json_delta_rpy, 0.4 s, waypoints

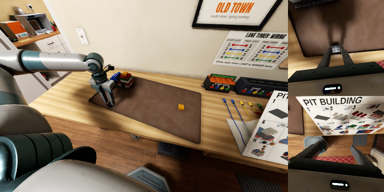R 415 -436 253, 0 0 -100, 0 -100 0, 128. L 410 389 41, 0 0 -100, 4 -100 0, 40. Base. Head 23 46. Camera 128 32 500, 64 27 -71, 39 -92 0

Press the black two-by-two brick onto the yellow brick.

{"right": {"position": {"x": -0.1, "y": 0.0, "z": 0.0}}, "left": {"position": {"x": 0.2, "y": 0.3, "z": -16.8}, "rotation": {"roll": -0.2, "pitch": 0.1, "yaw": 0.9}, "grip": 0.34}, "base": {"forward": 0.0, "left": 0.1, "turn_left": 0.0}}
